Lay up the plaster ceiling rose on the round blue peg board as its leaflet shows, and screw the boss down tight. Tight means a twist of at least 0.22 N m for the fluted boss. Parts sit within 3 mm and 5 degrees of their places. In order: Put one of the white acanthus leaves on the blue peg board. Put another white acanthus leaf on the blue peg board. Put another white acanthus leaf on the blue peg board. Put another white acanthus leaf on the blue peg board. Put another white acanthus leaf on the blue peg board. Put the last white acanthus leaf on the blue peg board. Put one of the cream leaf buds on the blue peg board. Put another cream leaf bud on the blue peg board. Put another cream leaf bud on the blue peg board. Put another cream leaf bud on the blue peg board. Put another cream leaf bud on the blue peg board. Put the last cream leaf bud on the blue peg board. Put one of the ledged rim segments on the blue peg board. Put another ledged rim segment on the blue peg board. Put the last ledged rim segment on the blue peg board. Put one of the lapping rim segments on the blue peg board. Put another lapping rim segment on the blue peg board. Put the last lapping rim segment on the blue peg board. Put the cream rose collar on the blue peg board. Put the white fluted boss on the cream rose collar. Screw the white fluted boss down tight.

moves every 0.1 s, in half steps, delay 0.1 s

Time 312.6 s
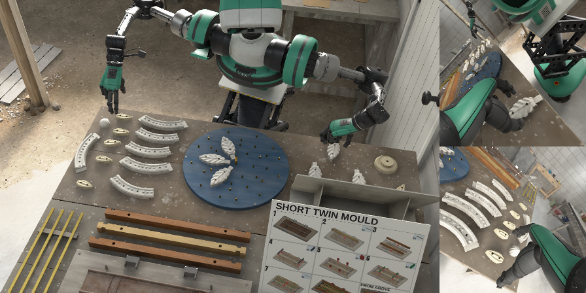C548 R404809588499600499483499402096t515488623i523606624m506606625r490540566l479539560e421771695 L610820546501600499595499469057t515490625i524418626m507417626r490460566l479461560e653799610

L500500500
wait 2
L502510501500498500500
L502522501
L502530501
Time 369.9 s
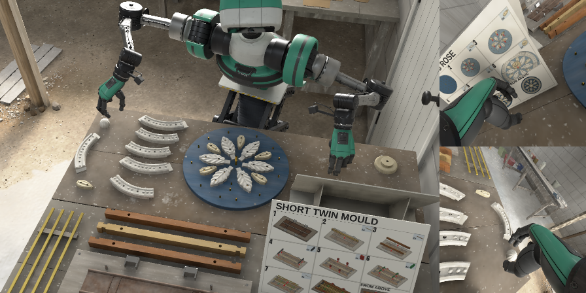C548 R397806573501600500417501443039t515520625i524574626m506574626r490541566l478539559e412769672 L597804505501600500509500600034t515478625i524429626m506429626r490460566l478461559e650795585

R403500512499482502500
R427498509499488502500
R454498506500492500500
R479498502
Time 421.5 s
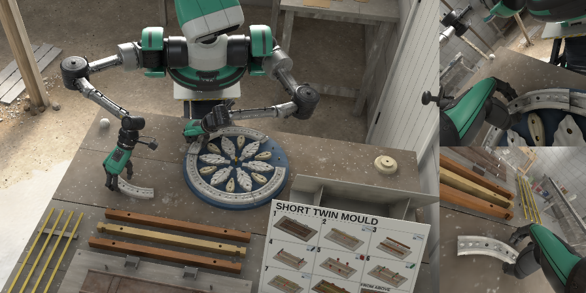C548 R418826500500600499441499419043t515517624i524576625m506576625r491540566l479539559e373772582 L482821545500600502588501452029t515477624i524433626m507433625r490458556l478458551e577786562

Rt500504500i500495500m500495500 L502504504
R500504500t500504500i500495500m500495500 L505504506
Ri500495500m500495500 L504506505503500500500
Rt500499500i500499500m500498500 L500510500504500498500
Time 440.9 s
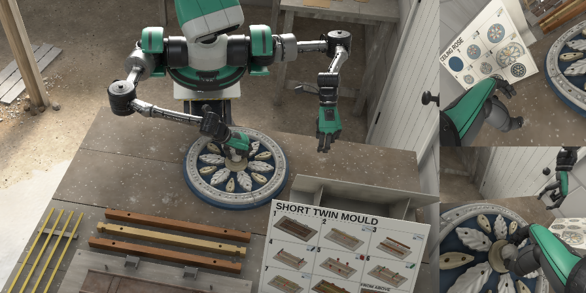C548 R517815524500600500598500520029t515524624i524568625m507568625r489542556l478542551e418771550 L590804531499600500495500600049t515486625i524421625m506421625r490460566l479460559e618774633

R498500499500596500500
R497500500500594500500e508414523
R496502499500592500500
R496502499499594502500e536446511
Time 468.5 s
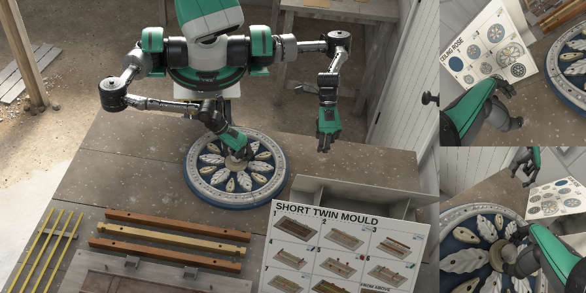C548 R517815524500600498598500482048t515515624i524578625m507579625r490540566l479539559e412770552 L590804531500600500495500600049t515486625i524421625m506421625r490460566l479460559e618774633

R501500498502394501500t500505500i500496500m500495500
R503498500500390500500
R502500501500396500500t500505500i500495500m500495500e593514490
R502500501502410501500t500504500i500496500m500495500
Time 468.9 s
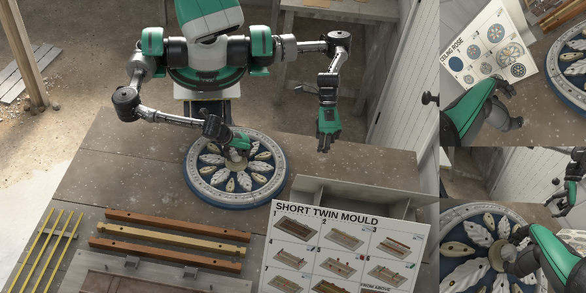C548 R517815524501600498580500560039t515520624i524574625m507574625r490540566l479539559e428779548 L590804531500600500495500600049t515486625i524421625m506421625r490460566l479460559e618774633

R500500500502440501500t500503500i500496500m500495500
R499502502502472501500t500504500i500496500m500495500
Rt500499500i500499500m500495500
Rt500504499i500498499m500498499r500500499
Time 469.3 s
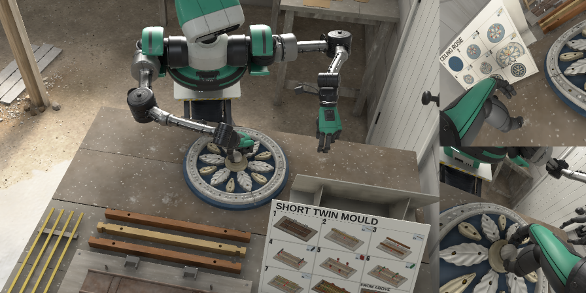C548 R517816524501600499561500579033t515521624i524571625m507569626r490540566l479539559e436778548 L590804531500600500495500600049t515486625i524421625m506421625r490460566l479460559e618774633

Rt501512498i499495499m499495498r500500497l500500498
R498500499499504502500t502520495i499491498m499492496
R497500500500522500500t502520495i499490498m500491497r500500497l501500497
R497500500502544501500t502520495i499489498m500489497r500500497
R497500500502576501500r500500497l501501498e422496503
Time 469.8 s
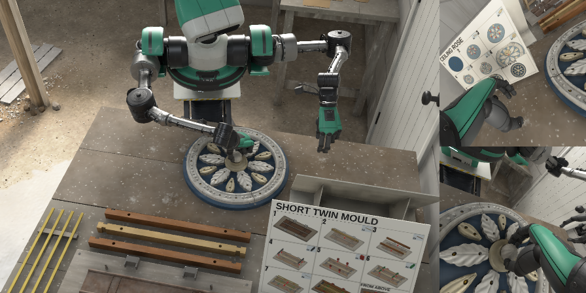C548 R517816524500600499565500576030t515524624i524570625m506569625r490540563l479539557e435779548 L590804531499600500495500600049t515486625i524421625m506421625r490460566l479460559e618774633

R497500500500600500500r500500497l500500498
R497502500498612499500r500500497l500500498e404472515
R497500500501612498500
R497502500501608498500m500489496r500501497l500501498
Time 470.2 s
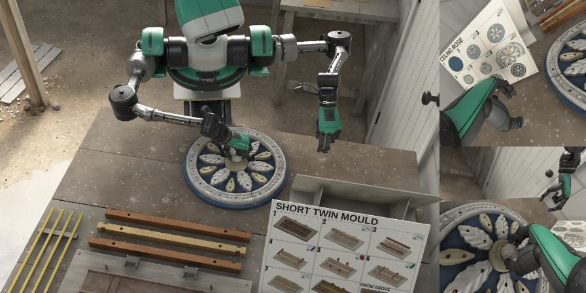C548 R517816524500600499597501524029t514525624i524569625m506568625r490540560l479540554e419776550 L590804531499600500495500600049t515486625i524421625m506421625r490460566l479460559e618774633

R497502500501602498500
R498502503500598500500
R498502503500598500500i498489497r500501499l500501498e512468501
R499502502499602502500
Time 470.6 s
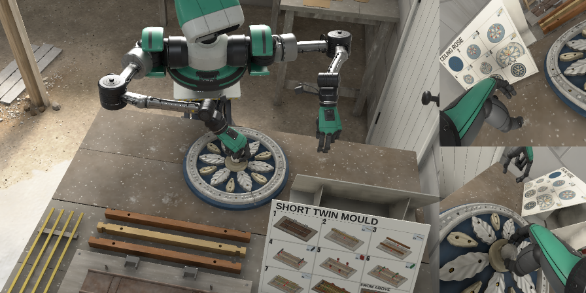C548 R517815524501600500585500447029t515525624i524570625m506568625r490541557l478541552e413765552 L590804531499600500495500600049t515486625i524421625m506421625r490460566l479460559e618774633

R499502502499608502500
R499502502499612502500r500502499
R499502502499614502500e592478492
R499502502499614502500e604474498
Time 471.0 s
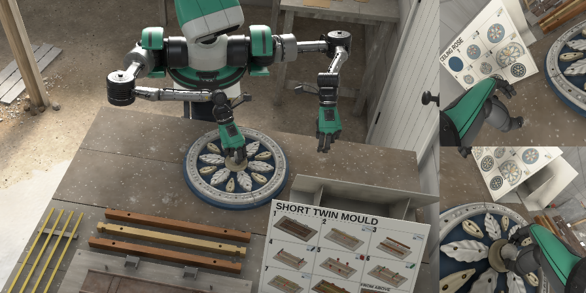C548 R517815524501600500536500407029t515525624i524569625m506568625r490542556l478541551e421762551 L590804531500600500495500600049t515486625i524421625m506421625r490460566l479460559e618774633

R500502500499616502500e610478504
R500500500499614502500
R502500501500614503500e601502513
R503500500500612503500
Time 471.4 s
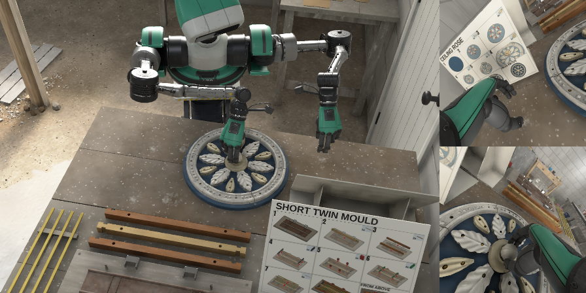C548 R517816525502600500451501413029t515524624i524569625m506568625r490543556l478541551e446759551 L590804531500600500495500600049t515486625i524421625m506421625r490460566l479460559e618774633

R503500500499612502500e590508522
R500500500500606500500t502510498i499495499m500495499e579494527
R500500500500592500500t501500500i500501500m500499500e567482530
R501498498500564500500t501499500m500501500e544486524
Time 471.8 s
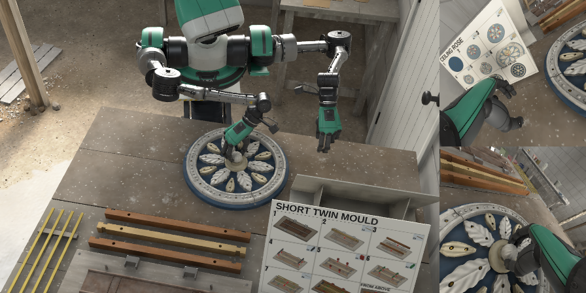C548 R517816525501600499407501462029t514524624i524569625m506568625r490543556l478541551e459759554 L590804531500600500495500600049t515486625i524421625m506421625r490460566l479460559e618774633

R501498498500532500500t501499500i500502500m500502500
Rt501498500i500502500m500502500
Rt501498500i500503500m500502500
Rt501493500i500507500m500508500r500500503l500499503
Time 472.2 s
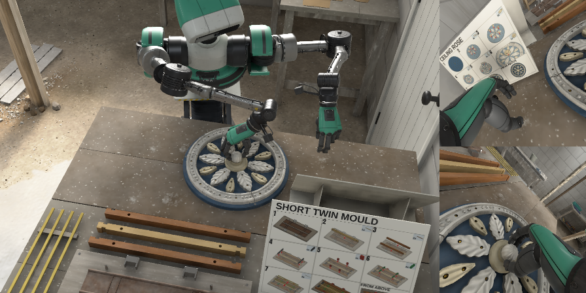C548 R518816525501600499400501491034t515521624i524571625m506571625r490543556l478541551e465758557 L590804531500600500495500600049t515486625i524421625m506421625r490460566l479460559e618774633

Rt500494500r500499504
Rt500496500r500498507l501498506
R500500500500496500500l500499503
R499500502500476500500r499501503l500500502e486500492
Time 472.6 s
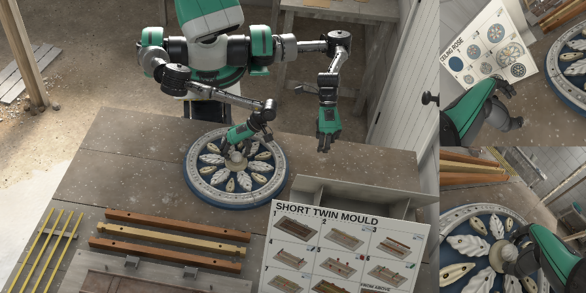C548 R518816525501600499400501491047t515515624i524578625m506578625r490542560l478540554e465758557 L590804531500600500495500600049t515486625i524421625m506421625r490460566l479460559e618774633

R499500502500452500500r500500502l500500502e470506484
R499500502500422500500r500500502e444510475
R500500500500402500500
R499498502500390500500r500499501l500500502e420492478
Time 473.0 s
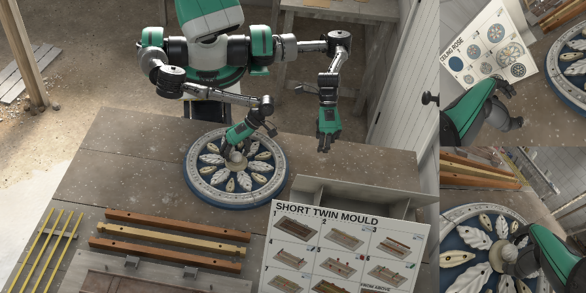C548 R518816525501600500408501461048t515515624i524578625m506578625r490541564l478539558e459759555 L590804531499600500495500600049t515486625i524421625m506421625r490460566l479460559e618774633

R499496502498390499500r500499501
R499498502498390499500l501500501
R499498502500390500500
R499500502500388500500
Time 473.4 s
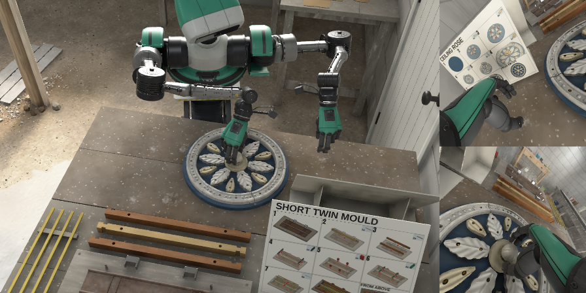C548 R518815525501600499460500408048t515515624i524578625m506579625r490540566l478539559e442757551 L590804531499600500495500600049t515486625i524421625m506421625r490460566l479460559e618774633

R499500502500388500500
R498500499501388498500
R498500499501390498500e411530508
R498500499501394498500
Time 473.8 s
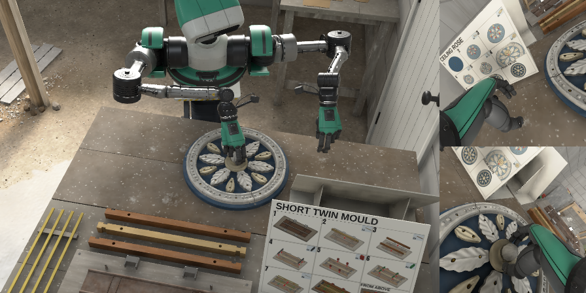C548 R518815525500600499537499407048t515515624i524578625m506579625r490540566l479539559e422760551 L590804531499600500495500600049t515486625i524421625m506421625r490460566l479460559e618774633

R498500499500396497500
R500500497501400498500
R501500496501402498500
R502500497501402498500e517546490
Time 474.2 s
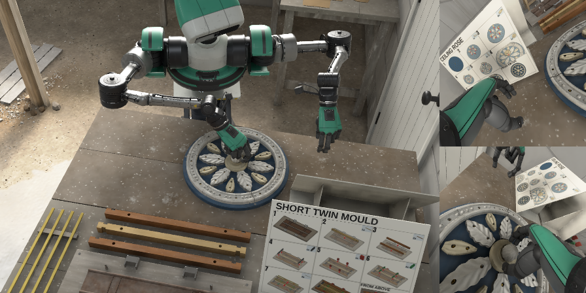C548 R517815525500600498589499455048t515515624i524578625m506579625r490540566l479539559e412767552 L590804531500600500495500600049t515486625i524421625m506421625r490460566l479460559e618774633

R501500498501398498500
R501500498502394501500t500505500i500495500m500495500
R500500500502390501500
R502500501502394501500t500505500i500495500m500495500e594514488
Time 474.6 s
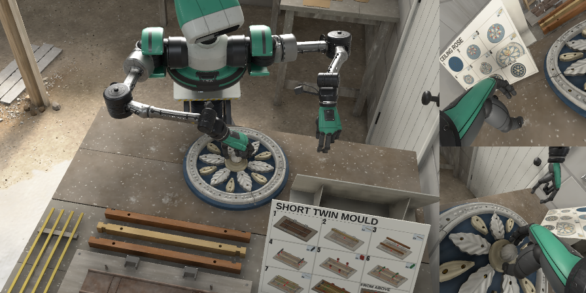C548 R517816524500600498595500532043t515517624i524576625m506576625r490540566l479539559e423778549 L590804531500600500495500600049t515486625i524421625m506421625r490460566l479460559e618774633

R502500501500406500500t500504500i500495500m500495500
R502498501500432500500t500504500i500495500m500495500
R499500502502464501500t500504500i500495500m500495500
Rt500499500i500498500m500498500
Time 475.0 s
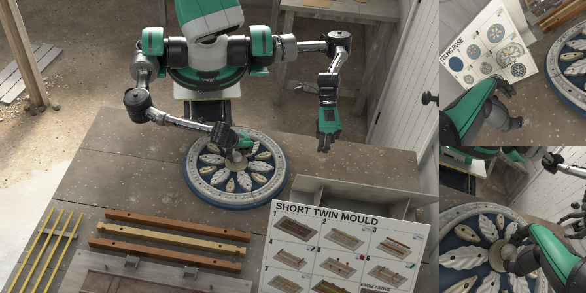C548 R517816524502600499564500576034t515521624i524571625m506571625r490540566l479539559e435779548 L590804531500600500495500600049t515486625i524421625m506421625r490460566l479460559e618774633

Rt500510498i499496499m500495498r500500499l500500499
Rt501522494i498490497m500490496r500500497l500500497
R500500500500502500500t502531490i498485496m499485494
R498500499500518500500r500500497l501500497
